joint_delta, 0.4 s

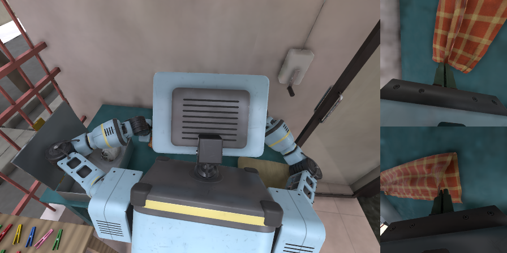R joints 101 36 -51 99 87 -95 52, 548 -134 782, -4 42 -91, 7 -91 -42, 2. L joints 113 70 -75 130 60 -81 -25, 519 311 780, 50 3 -87, -86 -6 -50, 2. Torso joints 230. Base. Camera -108 17 1569, 67 8 -74, 14 -99 2

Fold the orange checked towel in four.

R498503499508497501503498 L498501499503497500503498 B500500500
